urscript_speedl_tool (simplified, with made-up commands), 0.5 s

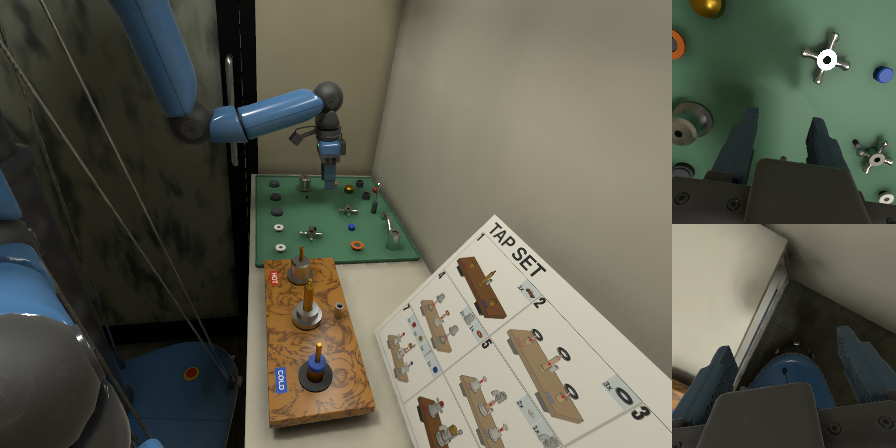R -91 379 42, 19 97 -16, -66 1 -75, 94. L 25 419 842, 10 99 1, 18 -1 -98, 46. Base. Camera 511, 6 56 83, 99 -11 0

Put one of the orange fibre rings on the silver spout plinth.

right: speedl(in_tool([0.000, 0.000, 0.000, 0.00, 0.00, 0.00]), a=5)
right: rq_move(0)
left: speedl(in_tool([0.068, -0.213, 0.056, 0.04, -0.05, -0.39]), a=5)
left: rq_move(129)
set_base([0.000, 0.000, 0.000])
